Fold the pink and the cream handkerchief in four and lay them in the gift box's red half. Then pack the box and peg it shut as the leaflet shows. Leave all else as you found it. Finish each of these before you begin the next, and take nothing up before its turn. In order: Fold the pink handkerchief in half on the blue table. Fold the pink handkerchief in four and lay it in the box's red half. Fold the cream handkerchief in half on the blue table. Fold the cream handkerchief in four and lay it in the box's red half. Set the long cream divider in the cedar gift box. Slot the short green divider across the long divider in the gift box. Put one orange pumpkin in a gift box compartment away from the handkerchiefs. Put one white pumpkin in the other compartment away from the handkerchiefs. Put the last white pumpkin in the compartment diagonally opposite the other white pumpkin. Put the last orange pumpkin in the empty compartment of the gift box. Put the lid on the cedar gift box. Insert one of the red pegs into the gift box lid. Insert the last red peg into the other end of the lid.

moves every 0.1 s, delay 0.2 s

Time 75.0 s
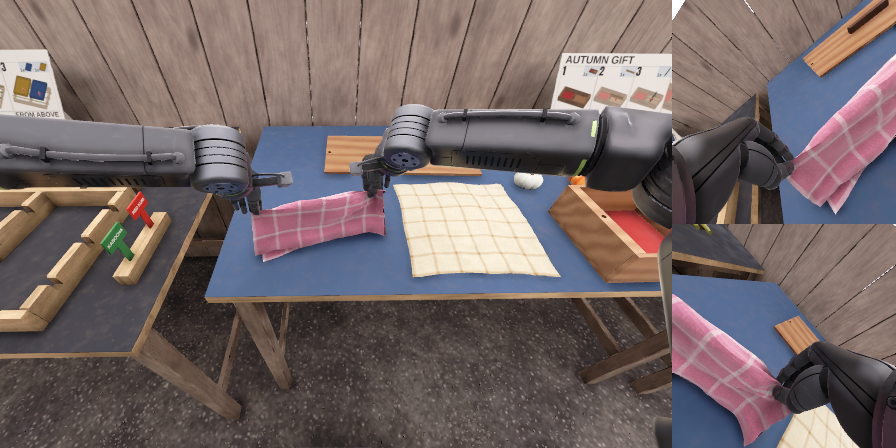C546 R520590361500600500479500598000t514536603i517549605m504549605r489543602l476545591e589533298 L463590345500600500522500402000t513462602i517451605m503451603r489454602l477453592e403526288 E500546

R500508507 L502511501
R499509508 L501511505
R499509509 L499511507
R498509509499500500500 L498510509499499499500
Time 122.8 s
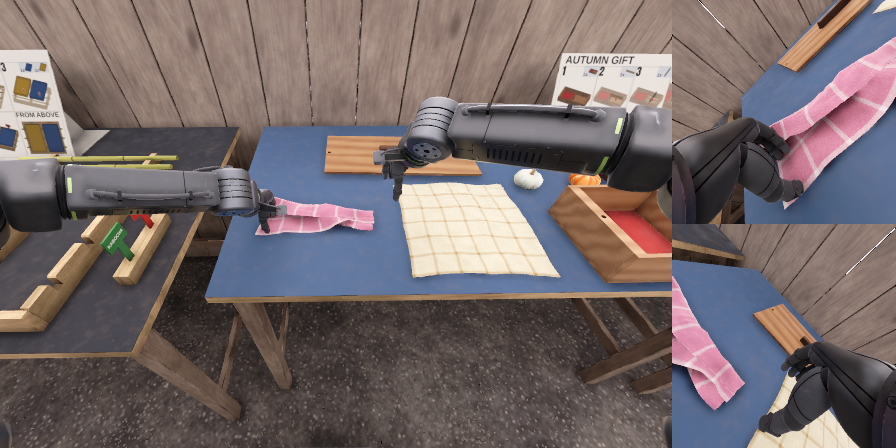C546 R532589366500600501489499599060t513503605i518576605m503576605r489576602l477577591e593533295 L462613362500600504498504400036t512485605i518436605m503437605r490436602l477435592e405541294 E500546

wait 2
L500501499
L500502499
L500503499
L500502499
L500502499
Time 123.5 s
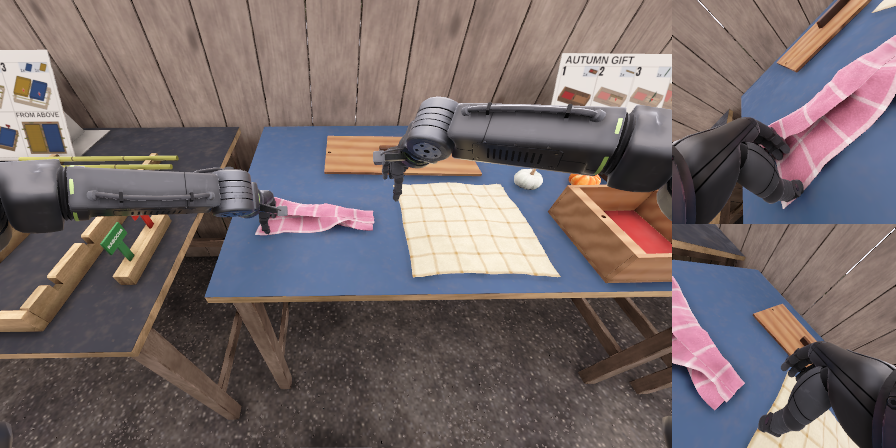C546 R532589366500600501489499599060t513503605i518576605m503576605r489576602l477577591e593533295 L462614362500600504498504400036t512485605i518436605m503437605r490436602l477435592e405542294 E500546

L500503499
hold
L500502500t501498500i500502500m500501500r500502500l500502500
Lt501494499i500504499m500502499r500506500l500506500
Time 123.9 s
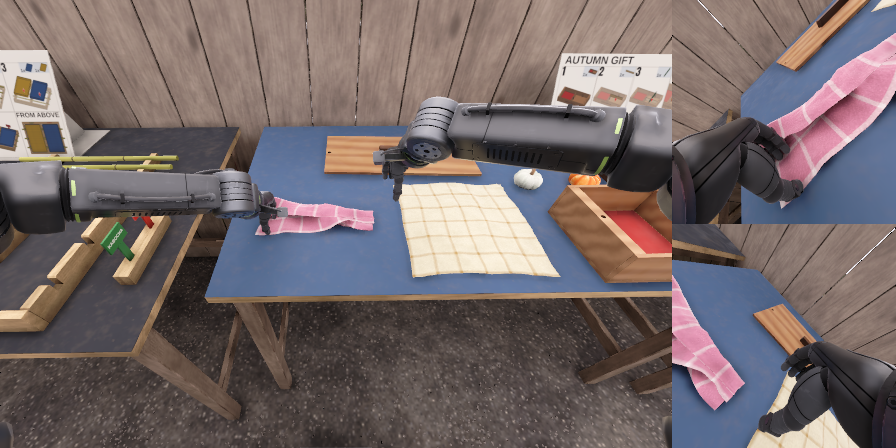C546 R532589366500600501489499599060t513503605i518576605m503576605r489576602l477577591e593533295 L462614362500600504498504400036t512485604i518436605m503437605r490436602l477435592e405542294 E500546

Lt502487498i500507499m500504499
Lt502481496i500509498m500505499r500505500
L500501499501500500500i500508498m500505499r500503500l500503500
L500501499t501489497i500507499m500505499r500504500l500504500
